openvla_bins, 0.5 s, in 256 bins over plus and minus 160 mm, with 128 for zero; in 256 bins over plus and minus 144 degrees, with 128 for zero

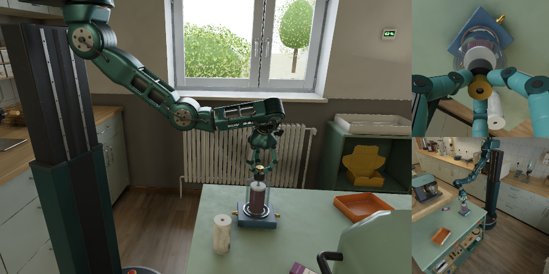R 193 114 896, 0 94 35, 8 35 -93, 22, tips 0 -19 151, 16 9 150, -18 10 151. Base. Camera 640, 0 -94 -35

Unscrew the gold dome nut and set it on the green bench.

128 128 128 128 117 124 12 128 128 128 128 128 128 128 128 128 128 128 128
